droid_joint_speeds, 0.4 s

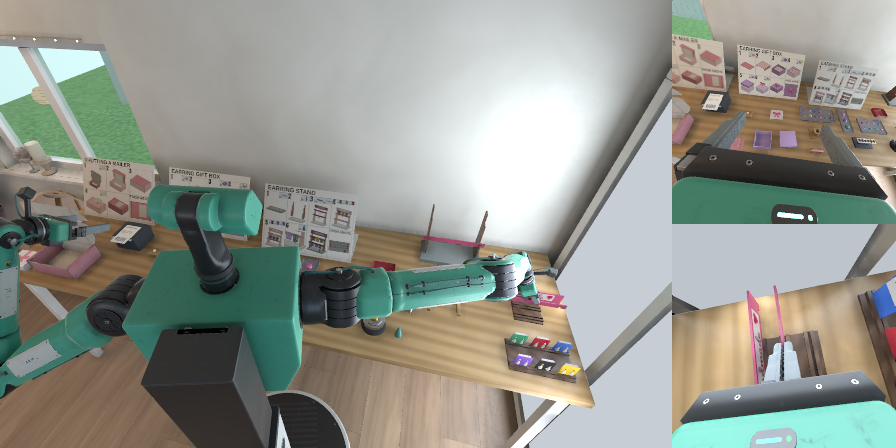R joints 69 83 -112 49 -103 48 91, 326 -984 62, -14 -55 -82, -96 27 -1, 3. L joints -18 58 80 138 -77 93 7, 337 452 488, 80 -29 -53, -34 -94 0, 110. Torso joints 678. Base. Camera -413 -236 1096, 76 -2 -65, -3 -100 -2

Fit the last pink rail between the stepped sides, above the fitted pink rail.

[0.27, 0.18, 0.19, 0.27, -0.31, 0.36, -0.01, 1.00, 0.00, 0.00, 0.00, 0.00, 0.00, 0.00, 0.00, 0.00, 0.000, 0.000, 0.000, 0.000]
